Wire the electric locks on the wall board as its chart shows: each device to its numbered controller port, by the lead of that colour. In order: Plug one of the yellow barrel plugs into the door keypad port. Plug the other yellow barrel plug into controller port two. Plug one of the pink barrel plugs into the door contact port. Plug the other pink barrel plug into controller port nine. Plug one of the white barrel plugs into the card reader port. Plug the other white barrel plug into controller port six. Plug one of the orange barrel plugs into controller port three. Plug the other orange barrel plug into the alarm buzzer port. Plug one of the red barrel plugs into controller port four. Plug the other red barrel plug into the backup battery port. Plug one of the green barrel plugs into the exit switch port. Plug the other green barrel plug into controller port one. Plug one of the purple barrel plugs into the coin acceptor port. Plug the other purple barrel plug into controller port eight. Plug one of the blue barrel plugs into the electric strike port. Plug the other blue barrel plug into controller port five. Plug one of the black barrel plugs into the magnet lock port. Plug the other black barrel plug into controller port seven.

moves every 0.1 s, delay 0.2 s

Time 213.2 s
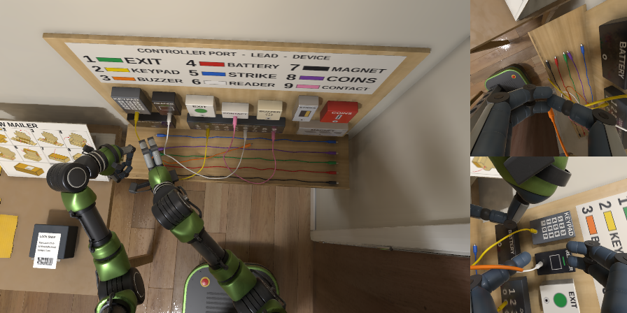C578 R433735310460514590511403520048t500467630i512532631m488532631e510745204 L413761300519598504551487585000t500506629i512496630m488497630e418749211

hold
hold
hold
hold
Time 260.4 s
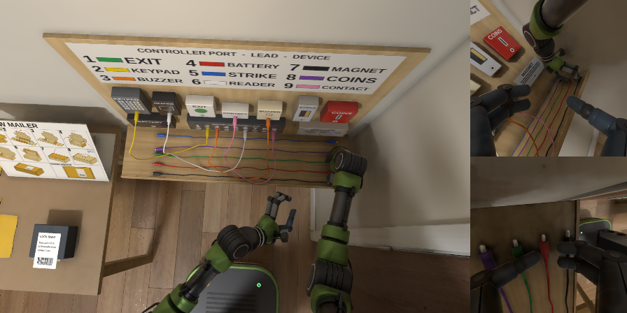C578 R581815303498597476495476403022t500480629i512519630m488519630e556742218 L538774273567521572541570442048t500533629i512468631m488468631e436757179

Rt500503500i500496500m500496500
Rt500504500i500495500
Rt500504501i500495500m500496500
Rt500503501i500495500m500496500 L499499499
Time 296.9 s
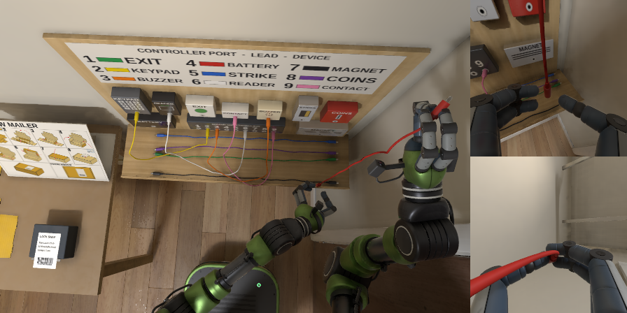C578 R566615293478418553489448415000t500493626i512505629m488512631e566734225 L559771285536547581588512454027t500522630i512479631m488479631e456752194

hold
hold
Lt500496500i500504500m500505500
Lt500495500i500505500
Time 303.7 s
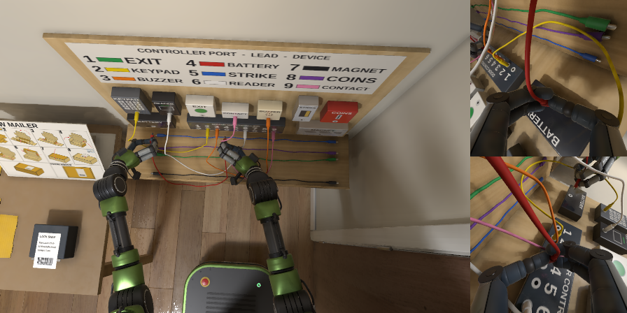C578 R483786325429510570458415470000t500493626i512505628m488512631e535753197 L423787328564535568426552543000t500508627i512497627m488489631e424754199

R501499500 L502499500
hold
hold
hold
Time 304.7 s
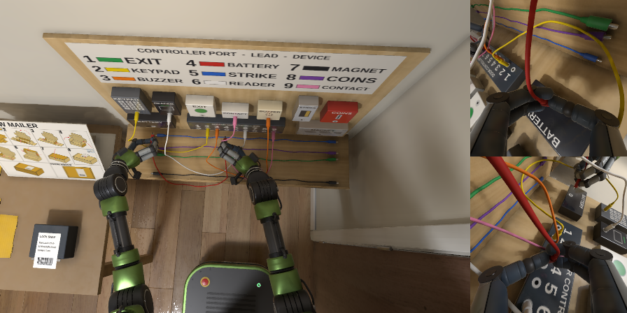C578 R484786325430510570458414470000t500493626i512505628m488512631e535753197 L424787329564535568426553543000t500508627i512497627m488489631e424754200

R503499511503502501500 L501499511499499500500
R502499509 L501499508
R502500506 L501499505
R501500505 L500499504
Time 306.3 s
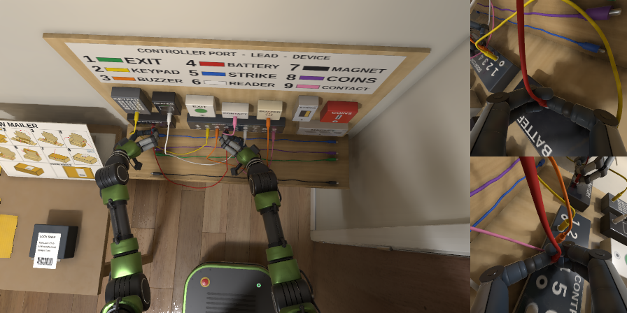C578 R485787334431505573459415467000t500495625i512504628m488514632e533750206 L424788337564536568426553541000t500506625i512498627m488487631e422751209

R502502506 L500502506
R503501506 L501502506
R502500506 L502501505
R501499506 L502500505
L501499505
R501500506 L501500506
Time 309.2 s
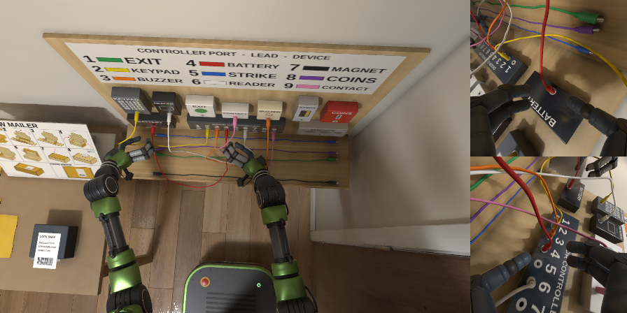C578 R491784322432505573459415467048t500467630i512532631m488532631e537755191 L418782325563536569426553541048t500534630i512468631m488468631e423754197

R502481459 L494478460
R502481459 L495479460
R503481461 L495480462
R502486472 L497486473
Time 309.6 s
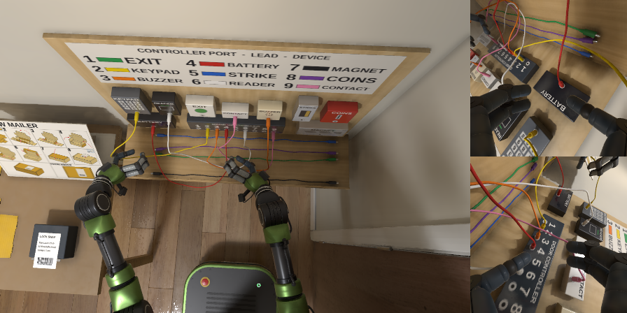C578 R492777308432505573458415468048t500467630i512532631m488532631e540757177 L416775312563536569426553540048t500534630i512468631m488468631e426757187

L498492485
hold
hold
hold
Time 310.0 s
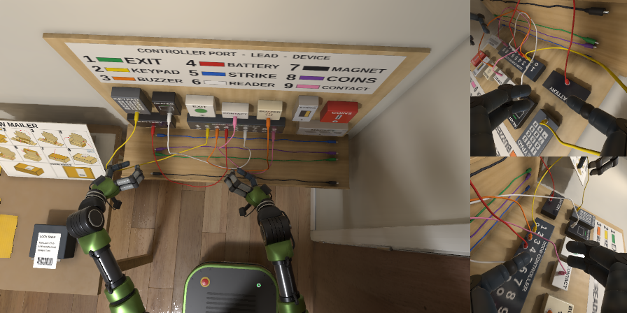C578 R492772298432505573458415467048t500467630i512532631m488532631e542758168 L414770302563536569426553541048t500534630i512468631m488468631e428757180

hold
R501499498
hold
R501499497 L500499498
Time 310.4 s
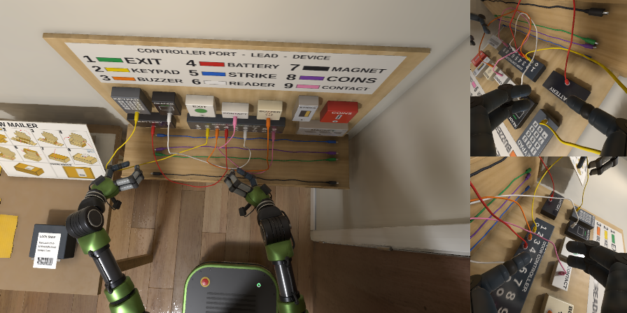C578 R492772298432505573459415467048t500467630i512532631m488532631e542758167 L414770302564536568426553541048t500534630i512468631m488468631e428757180

L500499498
hold
hold
hold
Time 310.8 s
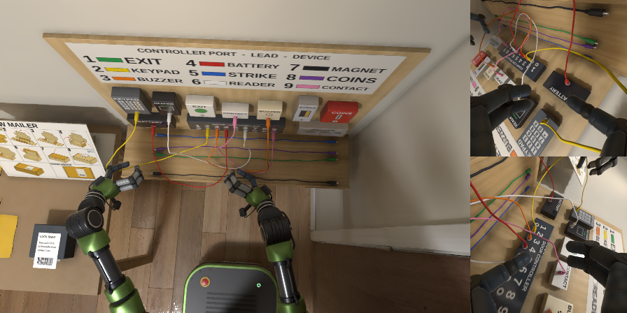C578 R492772298432505573459415467048t500467630i512532631m488532631e542758167 L414770302564536568426553541048t500534630i512468631m488468631e428757180

R506493483495509511500t500508500i500492500m500491500 L508494485496498486500
R511486468490519521500t500503500i500499500m500499500 L516490471492496472500
R515480455487526528500t500507497i500495498m500495498 L523486459489494461500
R517478452488529531500t500505500i500495500m500495500 L527485455487495458500
R520480458489530531500i500495500m500495500 L533486457486496458500
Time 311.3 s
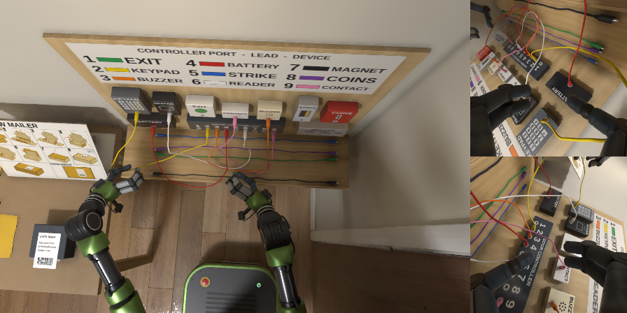C578 R494771294438503578465410475040t500471630i512528631m488528631e543757162 L416768298566530569433564537048t500534630i512468631m488468631e429758177

R523484466489531532500t500504501i500496501m500496501 L540487461485497460500
R525488475490532531500t500502500i500498500 L549490469484497464500
R528490480490532531500t500507497i500495498m500495498 L556493475483498469500
R530492485490532531500t500502500i500497500m500497500 L561495483484498476500
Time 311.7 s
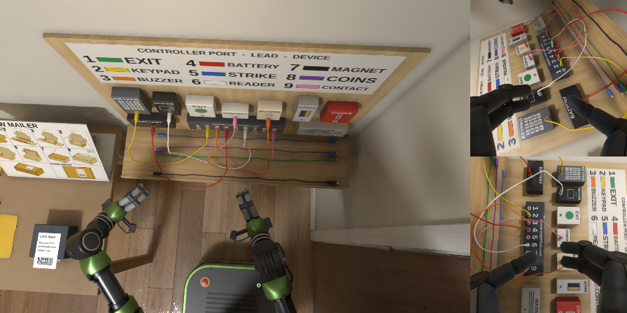C578 R501764280468498595494400496030t500476629i512524630m488524630e550755147 L427763284571507570469593522048t500534630i512468631m488468631e435757167

R532494488490533531500t500505498i500496499m500496499 L564497489485499482500
R534496492491533531500t500498501i500500501m500500501 L566498492486499485500
R535497495491533530500t500498501i500500501 L566499494487499487500
R536497497492533530500 L566500495486499488500
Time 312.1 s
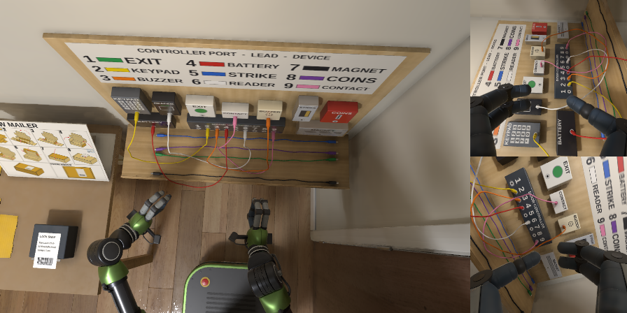C578 R512761275505506600530405504022t500481628i512520630m488520630e554754144 L447761278569498572500600503048t500534630i512468631m488468631e437756156

R537498498492533530500 L566500495486499489500
R537498498492533531500 L566500495486499489500
R538498499492533531500 L566499495486499489500
R539497499492533531500 L566499495485499490500
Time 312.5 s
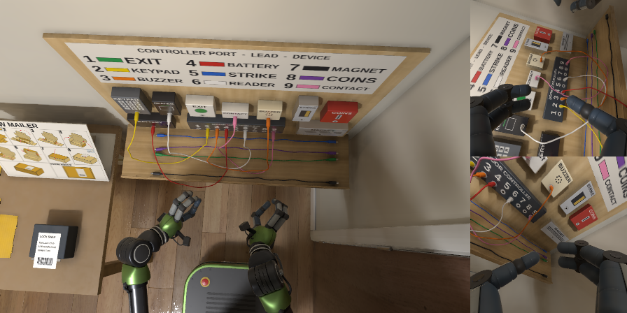C578 R524761273536523590562421496024t500479629i512520631m488520630e552755147 L469761276567500574515598487048t500534630i512468631m488468631e432755152

R540497499493533530500 L566499496485499490500
R540497499493533530500 L566500496484499491500
R541498499494533530500 L567501496485500491500
R542499500494533530500 L566505495485500492500
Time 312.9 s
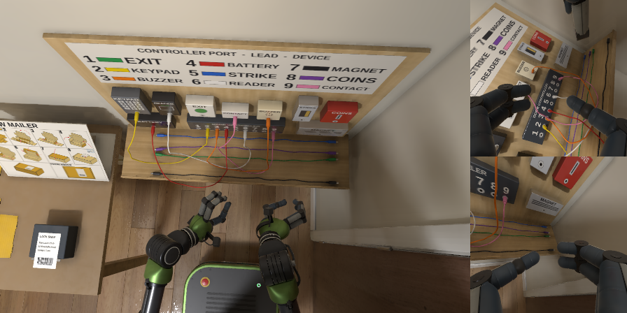C578 R538761273554548569580446474024t500479629i512520631m488520630e546756154 L491761275566504575527592471048t500534630i512468631m488468631e426756156

R543501502494533530500 L566509495485500492500
R543504504494533530500 L564515495486500494500
R543507507494534529500 L562520496487500495500
R543512510493534529500 L561524496487500496500
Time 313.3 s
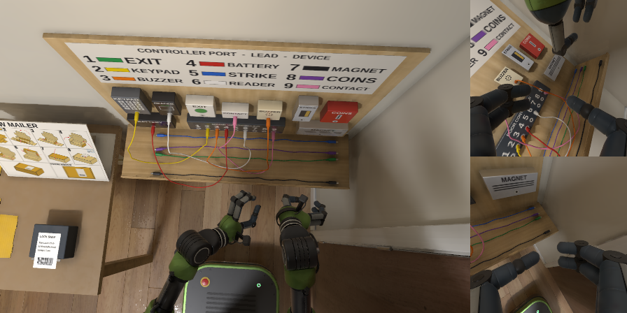C578 R554762273553575539578475442024t500479629i512520631m488520630e541758167 L515764274566512574538580454048t500534630i512468631m488468631e428757169

R542516513494534529500 L557524496488500496500
R541522518494534529500 L541518496492500498500
R539528523495534528500
R535533529495533526500
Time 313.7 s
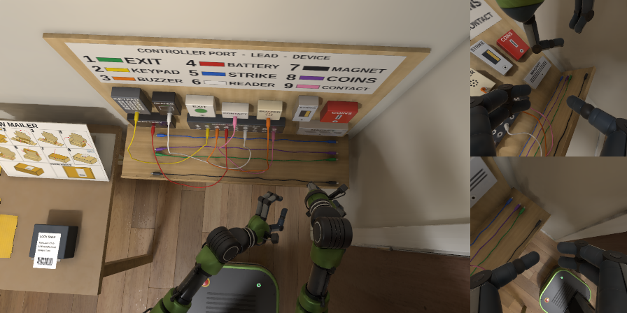C578 R566766276537591517559491419024t500479629i512520631m488520630e543757179 L533771273566519573542572444048t500534630i512468631m488468631e434758177

R530538534496532523500
R521541539498528518500
R513543542499523512500
R505543545500517506500
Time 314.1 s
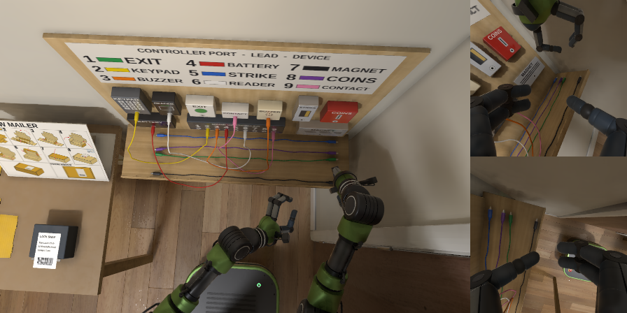C578 R579779286507600500520499402024t500479629i512520631m488520630e551753195 L539774273566521572542569441048t500534630i512468631m488468631e436757179

R498542546501512502500
R494542547501509500500
R492540544501507498500
R493528531
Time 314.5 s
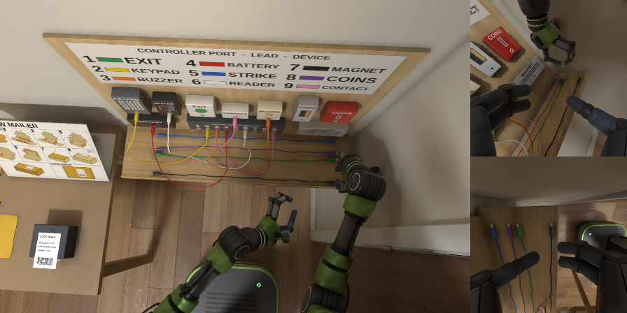C578 R581792300498600498501498400024t500479629i512520631m488520630e554750203 L539774273566521572542569441048t500534630i512468631m488468631e436757179

R495515516
R497504505
hold
hold
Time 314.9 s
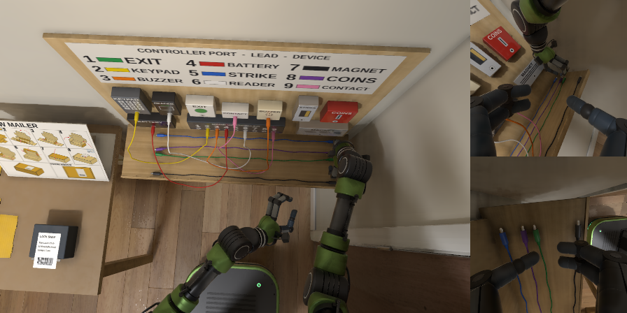C578 R580802312499600498495498400024t500479629i512520631m488520630e554746212 L539774273566521572542569441048t500534630i512468631m488468631e436757179

hold
hold
hold
R498499501 L498500501
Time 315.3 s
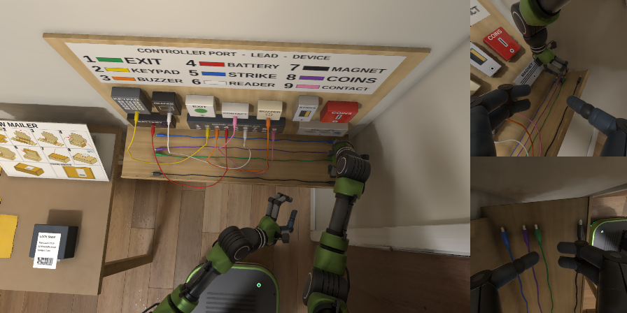C578 R580802312499600499495499400024t500479629i512520631m488520630e554746212 L539774273566521572542570441048t500534630i512468631m488468631e436757179

R497499501
hold
hold
hold
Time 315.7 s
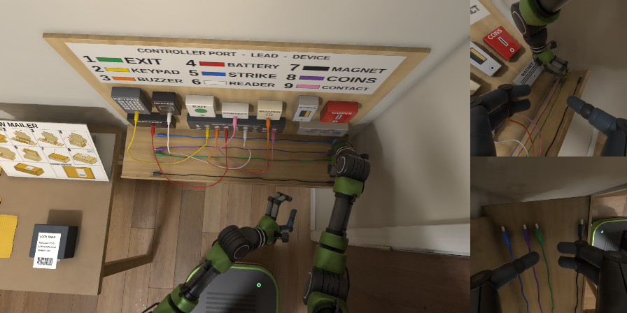C578 R579803312499600499495499400024t500479629i512520631m488520630e554746212 L538774273566521572542569441048t500534630i512468631m488468631e436757179

Rt500498500i500502500m500502500
Rt500490500i500510500m500510500
Rt500482509i500518509m500518509
Rt500486509i500513508m500513508
Rt500489508i500510507m500510507
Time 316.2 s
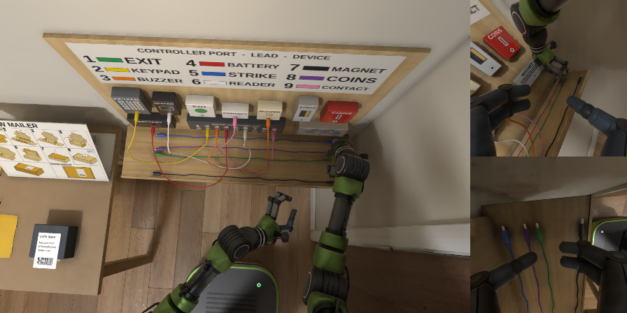C578 R579803313499600499495499400042t500470632i512529633m488529633e554746212 L538774273566521572542569441048t500534630i512468631m488468631e436757179

Rt500495504i500506504m500505504
hold
hold
hold
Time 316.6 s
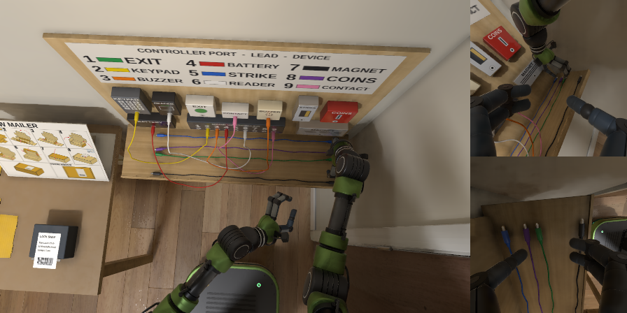C578 R579803312499600499495499400063t500459640i512539641m488539641e554746212 L538774273566521572542569441048t500534630i512468631m488468631e436757179

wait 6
R498504497501500500500
R497511493
R497516491
R497518490501501499500
R497516493
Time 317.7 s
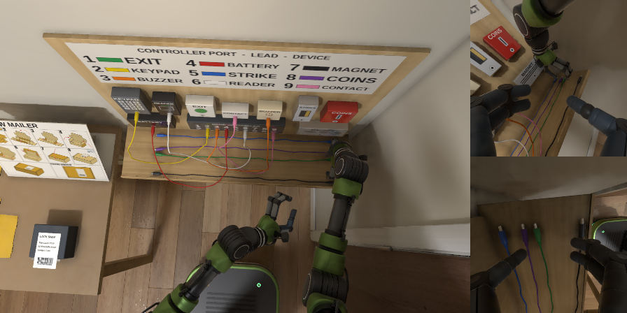C578 R579805311499600500495500400064t500459640i512541642m488540641e554746211 L538774273566521572542569441048t500534630i512468631m488468631e436757179

R497514495
R499510498
R499508499
R500507499
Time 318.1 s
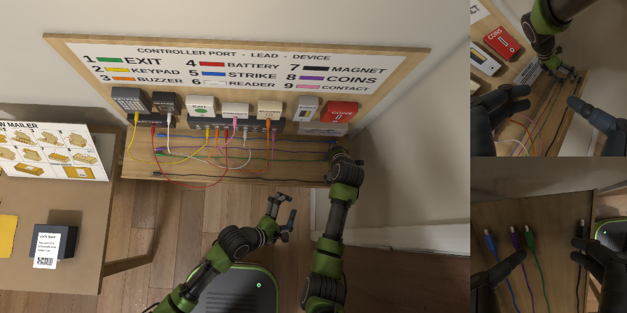C578 R578810309500600500494500400064t500459640i512541642m488540641e553748209 L538774273566521572542569441048t500534630i512468631m488468631e436757179

R499507500
R499505499
hold
hold
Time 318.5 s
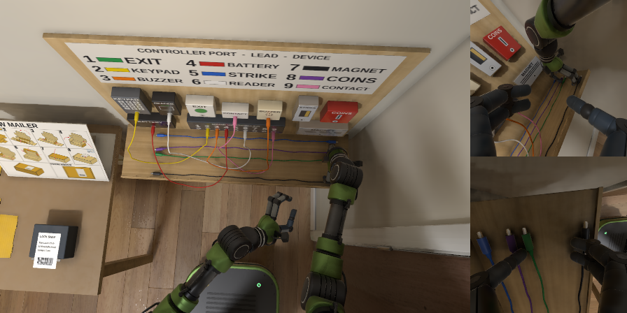C578 R578814309500600500494500400064t500459640i512541642m488540641e553748209 L538774273566521572542569441048t500534630i512468631m488468631e436757179

R499500498i500499500
hold
hold
R499496499
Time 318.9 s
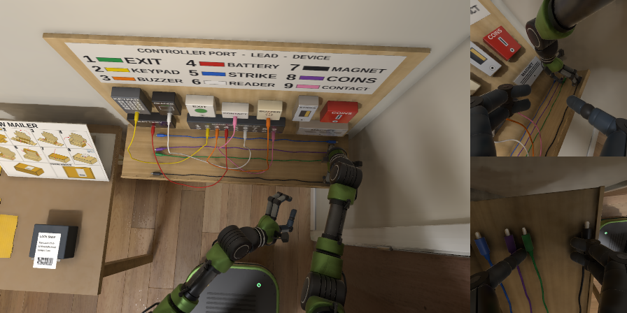C578 R578814309500600500494500400064t500459640i512540641m488540641e553748209 L538774273566521572542569441048t500534630i512468631m488468631e436757179

R499491500t500502498i500498498m500499498
R500485501t500510489i500490489m500490489
R500483502t500512490i500489490m500489490
R501482503t500511493i500490493m500490493
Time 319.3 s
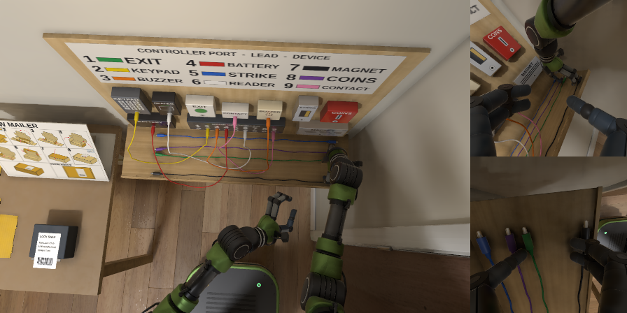C578 R578812309500600500494500400061t500460639i512538640m488538640e553748209 L538774273566521572542569441048t500534630i512468631m488468631e436757179

R502482505t500509498i500491498m500491498
R502481506t500506499i500494499m500494499
R502481506t500505499i500495499m500495499
R501486504t500504498i500497499
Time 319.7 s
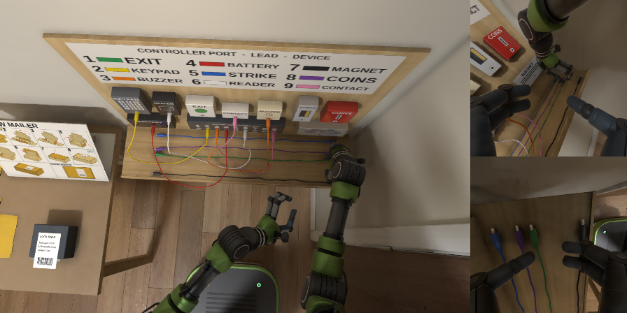C578 R578807311500600500494500400033t500474630i512525631m488525631e553747209 L538774273566521572542569441048t500534630i512468631m488468631e436757179

R501491502t500501500i500499500m500499500
R500496500t500503499i500498499m500498499
Rt500500501i500499500m500499500
hold
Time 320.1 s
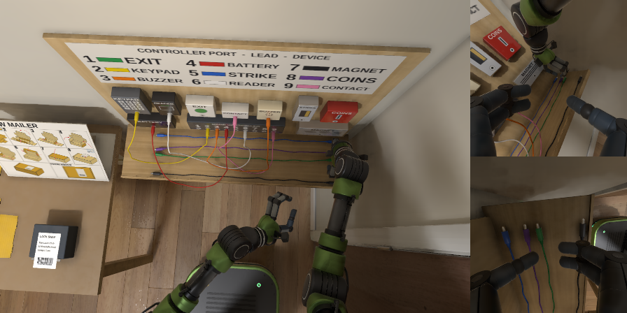C578 R579803312500600500494500400026t500478629i512521630m488522630e554746211 L538774273566521572542569441048t500534630i512468631m488468631e436757179

hold
R502507503500496500500t500501500
R504514507500492500500t500503499i500498500m500498500
R504520508500492500500t500502500
R503521506500494500500t500502499
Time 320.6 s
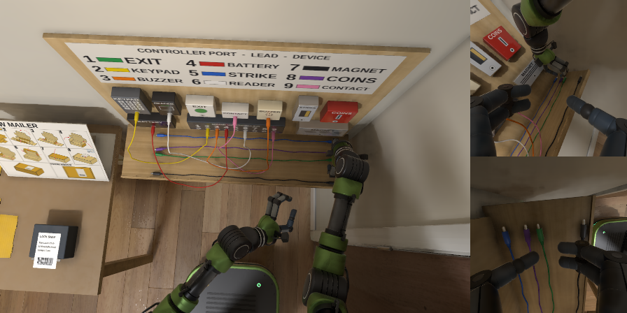C578 R580804313500600500497500400025t500479630i512521630m488521630e554746212 L538774273566521572542569441048t500534630i512468631m488468631e436757179

R502519503t500500501
R500516500t500499500
R499514499
R499512499
